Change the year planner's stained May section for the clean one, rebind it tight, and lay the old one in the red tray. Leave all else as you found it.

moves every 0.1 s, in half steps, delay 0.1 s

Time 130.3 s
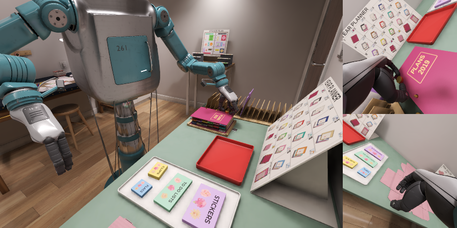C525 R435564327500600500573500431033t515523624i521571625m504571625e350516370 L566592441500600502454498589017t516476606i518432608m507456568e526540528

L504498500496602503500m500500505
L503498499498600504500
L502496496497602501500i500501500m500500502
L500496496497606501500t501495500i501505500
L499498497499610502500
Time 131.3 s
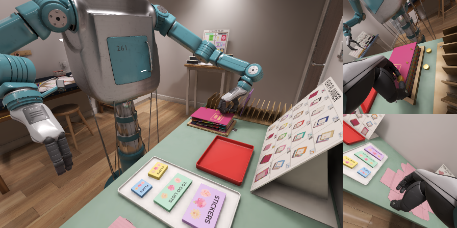C525 R435564326500600500573500431033t515523624i521571625m504571625e350516370 L566592441499600499598501518007t517470607i518439608m507457574e545525492

L501498503503540499500t500498498i501504497
L502500501503482499500t500494497i501507496m500500497
L502500501503428499500t501493497i502508496
L504500502500396500500m500500497
L504498502500386500500t501493497i502508496m500500497e493536632
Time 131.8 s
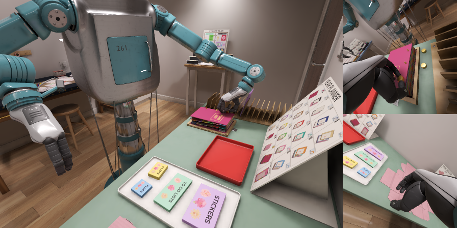C525 R435564326500600500573500431033t515523624i521571625m504571625e350516370 L566592441500600500597500523005t517468606i519441608m507457571e544523487

L503498504500384500500i501508496m500500497
L503500504500384500500m500500497
L503500504498384499500m500500497
L501500503498386499500
L497498501497390501500t501494496m500500497e441538565
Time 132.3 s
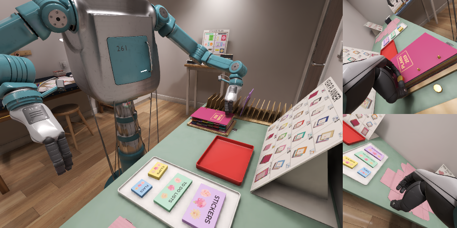C525 R435564327500600500573500431033t515523624i521571625m504571625e350516370 L567592441500600502529498596004t517468606i518440608m507457566e540531518

L497498501497392501500e418564534
L497500501498388499500
L497498501498386499500m500499499e411570482
L497498501498384499500
L498498499499382497500
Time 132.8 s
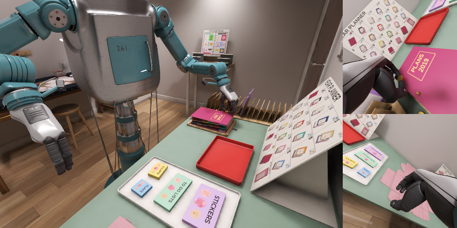C525 R435564327500600500573500431033t515523624i521571625m504571625e350516370 L567592442499600500428499569004t517467606i518440608m507456563e516548523

L498498499501382498500
L498498499501384498500e442534393
L498498499501406498500t501497498i501505497e478512419
L499498497501452498500t500499500i500501500
L501498498499508497500t500501500i500499500
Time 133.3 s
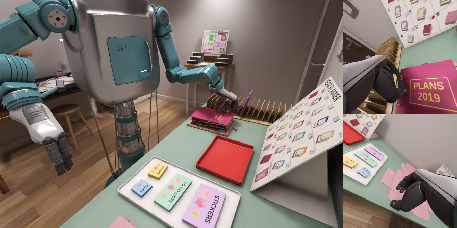C525 R435564326500600500573500431033t515523624i521571625m504571625e350516370 L566592442499600500400499494005t517467606i518440608m507456563e504556504

L504498497498564499500t500502500i500499500
L504500497500598500500t500503499i500498499e553472600
L503500499500610500500t500503500i500498500
L503500499500612500500t499507501i499493500m500501504
L501498498499612502500t500505500i499494500m500500506
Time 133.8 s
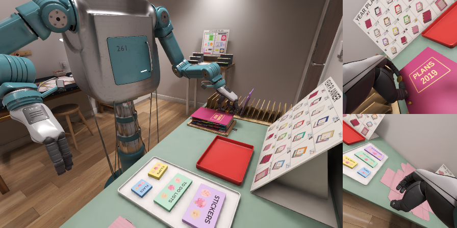C525 R435564327500600500573500431033t515523624i521571625m504571625e350516370 L567592442500600501426499567012t517473607i518435608m507456564e518547523

L501498498498610504500t500502500m500501507
L503498499496606503500m499500506
L503498499497602501500m499500504
L503498499499600502500m500499503
L502498496499602502500
